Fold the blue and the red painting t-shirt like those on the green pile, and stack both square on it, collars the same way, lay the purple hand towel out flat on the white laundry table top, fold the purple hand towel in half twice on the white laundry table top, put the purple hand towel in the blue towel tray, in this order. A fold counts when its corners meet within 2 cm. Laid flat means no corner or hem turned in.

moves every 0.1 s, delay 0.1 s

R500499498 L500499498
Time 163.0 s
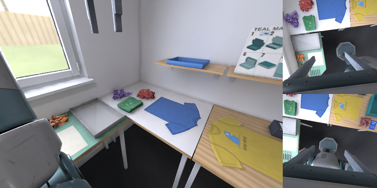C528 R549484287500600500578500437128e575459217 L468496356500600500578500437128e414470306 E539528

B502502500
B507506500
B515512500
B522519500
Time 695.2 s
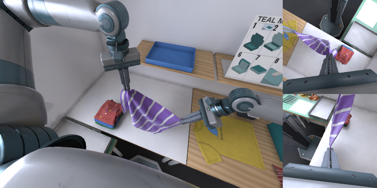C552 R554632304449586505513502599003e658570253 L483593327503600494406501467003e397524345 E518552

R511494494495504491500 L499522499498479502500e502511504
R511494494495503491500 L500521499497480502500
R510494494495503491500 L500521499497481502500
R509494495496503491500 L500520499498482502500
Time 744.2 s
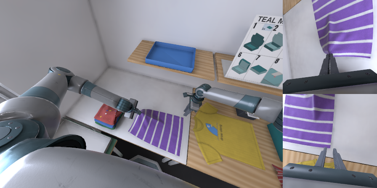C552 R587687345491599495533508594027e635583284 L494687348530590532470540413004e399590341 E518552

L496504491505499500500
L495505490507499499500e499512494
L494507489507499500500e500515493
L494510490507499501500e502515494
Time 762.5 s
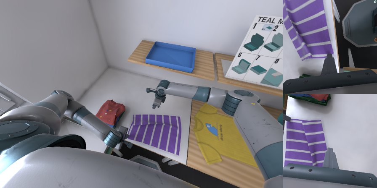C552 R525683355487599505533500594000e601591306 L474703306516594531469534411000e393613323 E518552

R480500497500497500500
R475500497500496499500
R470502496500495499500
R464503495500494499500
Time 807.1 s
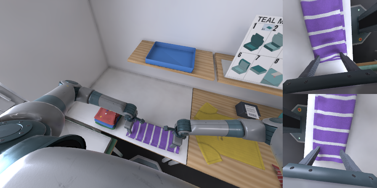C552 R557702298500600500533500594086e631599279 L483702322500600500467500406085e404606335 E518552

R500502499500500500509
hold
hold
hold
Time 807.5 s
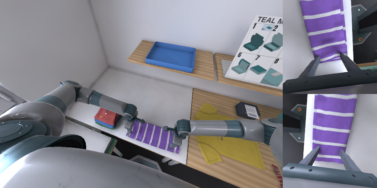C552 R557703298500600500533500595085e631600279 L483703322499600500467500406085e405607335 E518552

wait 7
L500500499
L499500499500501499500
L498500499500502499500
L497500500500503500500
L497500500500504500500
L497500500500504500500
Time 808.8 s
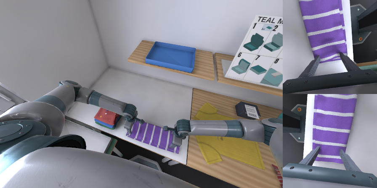C552 R557703298500600500533500595085e631600279 L482703322500600500465500406085e404606335 E518552

L497500500500504500500
L497500500500504500500
L497500500
hold
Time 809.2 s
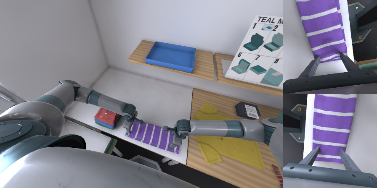C552 R557703298500600500533500595085e631600279 L482703322500600500461500408085e403605335 E518552

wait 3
R500501499
L499501500500501500500
R500500498500501500500 L500501502500502500500
R500500497500503500500 L501500505500503500500
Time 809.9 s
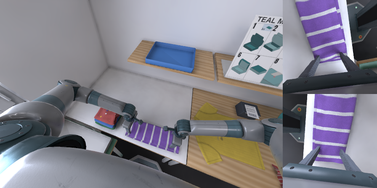C552 R557703298500600500533500595085e631600279 L481703323500600500460500409085e403605335 E518552

R499501496500505500500 L503500509500505501500
R499501495500506500500 L505501512500507501500
R498501493500508500500 L507501515501508500500
R497500492500510500500 L508500518501510500500
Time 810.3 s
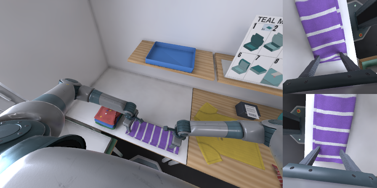C552 R556703297500600500538500593085e631601278 L482703326500600500454500411085e404604337 E518552

R496501490500512500500 L510500521500512500500
R495501489500513500500 L511500524500514500500
R494501489500515500500 L514501525500515500500
R493501489500516500500 L516500526501515500500
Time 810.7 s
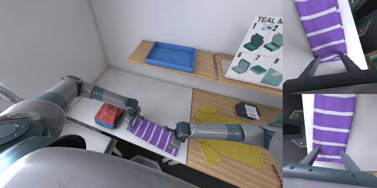C552 R555703295500600500550500587085e631603276 L486703333500600500442500418085e408602340 E518552

R491501488500516500500 L516500526501515500500
R491501489500515500500 L516500525500515500500
R491501490500514500500 L515501522500514500500
R491501492500512500500 L515500518500513500500
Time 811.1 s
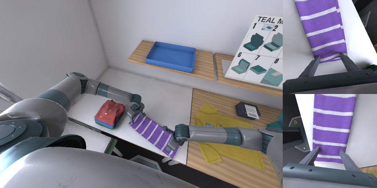C552 R553703291500600500565500576085e630607273 L491703341500600500429499429085e414599343 E518552

R492501493500510500500 L513500514500511500500
R493501494500509500500 L511500512501509500500
R494501495500507500500 L509501510501507500500
R495501496500506500500 L507501507501506500500
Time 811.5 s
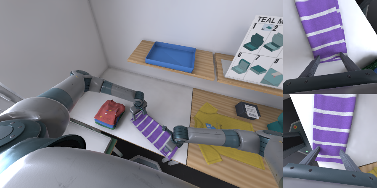C552 R550703290500600500573500568085e629611271 L495703346500600500421499438085e419598345 E518552

L504501504
hold
hold
L500500500
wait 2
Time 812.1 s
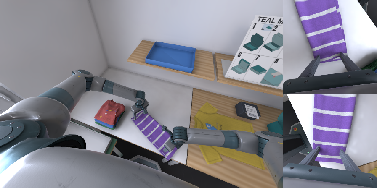C552 R549703289500600500576500565085e628612270 L496703348500600500419500442085e421598346 E518552

R499501498500501500500 L501501501500501499500
R497501498499503500500 L504501504499502499500
R496501497499505500500 L506500507499504499500
R495501497499506500500 L509500509500505499500
R495501497500507500500 L510501510500506500500
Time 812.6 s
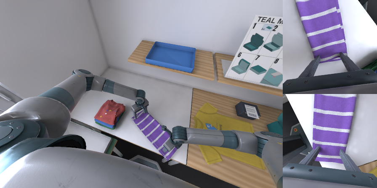C552 R549703289500600500578500562085e628613270 L498703349500600499417500444085e421597347 E518552

R494501497500508500500 L511501511501507500500
R492501497500509500500 L513500512501509500500
R491501497500510500500 L515500513500510500500
R490501497500511500500 L518500514500512499500
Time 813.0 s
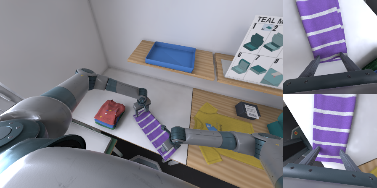C552 R547703288500600500584500555085e627615270 L502703353500600499413500451085e425597348 E518552

R488501497500513500500 L520500516500513499500
R486501496500514500500 L522500516501515499500
R484501496500516500500 L524500516501516500500
R483501496500517500500 L527500515501517500500
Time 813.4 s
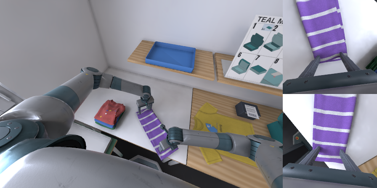C552 R543703287500600500591500542085e624618269 L508703358501600499406500465085e432596349 E518552

R481501497500518500500 L529500515501518500500
R480501497500519500500 L531500513500519500500
R478501497500520500500 L531500511500520500500
R477501498500520500500 L531500508500520499500
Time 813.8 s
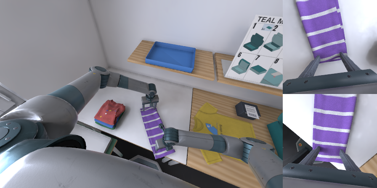C552 R537703286500600499597500522085e619624267 L517703363500600499401500485085e442595350 E518552

R477501498500520500500 L531500506501520499500
R477501499500519500500 L530500503501519499500
R477501499500518500500 L530500501501518499500
R478501500500517500500 L528500499501517500500
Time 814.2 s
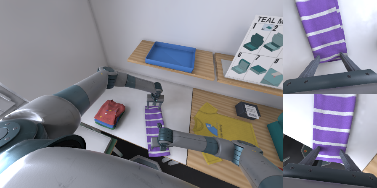C552 R530703286500600499600500500085e612630266 L528703365500600499400500508085e453595350 E518552

R479501500500516500500 L526500497501516500500
R481501500500515500500 L523500495500515500500
R482501500501514500500 L520500494500514499500
R484501500501512500500 L517500494500513499500
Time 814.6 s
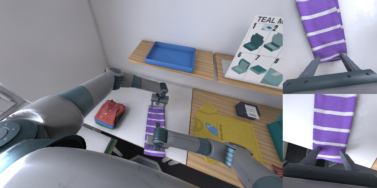C552 R523703286500600499598500482085e605635265 L536703365500600499403500525085e462596348 E518552

R486501500500511500500 L515500494500511499500
R488501500500509500500 L513500494500509500500
R489501500500508500500 L511501494500508500500
R490501500500507500500 L510501494501507500500
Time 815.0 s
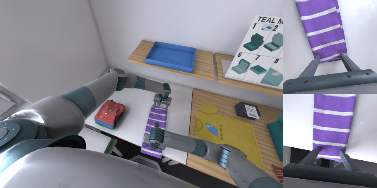C552 R519703287500600499595500470085e600638263 L541703363500600499407500537085e467596347 E518552

R491501500500506500500 L508500495501506499500
R493501500500505500500 L506500495500505499500
hold
hold
